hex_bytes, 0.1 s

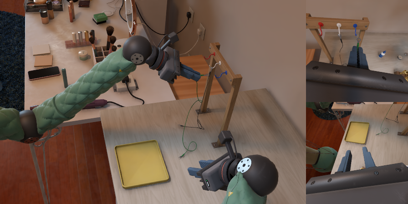R 157 747 557, -45 68 58, 79 1 61, 30. L 170 684 868, 90 44 2, -1 7 -100, 3. Camera 994, 3 68 73, 100 -5 0

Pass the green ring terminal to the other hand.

800800800800800800B90800800800800800800FFF
